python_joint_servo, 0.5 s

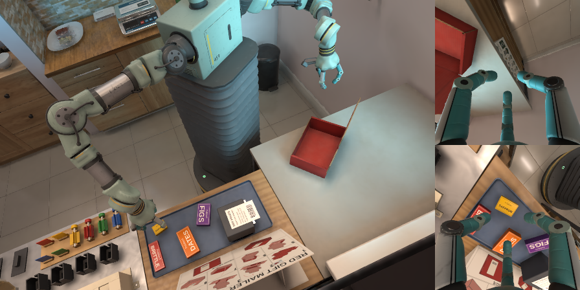R joints 31 105 -84 99 112 -44 -71, 178 -638 891, 0 1 -100, 32 95 1, 66, tips 0 -41 146, 35 20 147, -35 20 146. L joints 57 57 -67 122 96 -107 66, 444 276 956, 21 0 -98, -86 48 -18, 42, tips 0 29 146, 25 -15 147, -25 -15 147. Torso joints 461. Base. Camera 672 -641 1802, -44 37 -82, 79 59 -16
right.servo_j([0.548, 1.838, -1.462, 1.724, 1.955, -0.768, -1.239])
right.gripper.move(0.066)
right.move_thumb(0.000, -0.041, 0.146)
right.move_index(0.035, 0.020, 0.147)
right.move_middle(-0.035, 0.020, 0.146)
left.servo_j([1.001, 0.994, -1.176, 2.135, 1.683, -1.874, 1.154])
left.gripper.move(0.042)
left.move_thumb(0.000, 0.029, 0.146)
left.move_index(0.025, -0.015, 0.147)
left.move_middle(-0.025, -0.015, 0.147)
torso.move(0.461)
base.move(0.000, 0.000, 0.000)

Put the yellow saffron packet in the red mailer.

right.servo_j([0.529, 1.743, -1.534, 1.625, 1.929, -0.662, -1.301])
right.gripper.move(0.067)
right.move_thumb(0.000, -0.042, 0.146)
right.move_index(0.036, 0.021, 0.147)
right.move_middle(-0.036, 0.020, 0.147)
left.servo_j([1.002, 0.993, -1.177, 2.134, 1.683, -1.875, 1.157])
left.move_middle(-0.025, -0.014, 0.146)
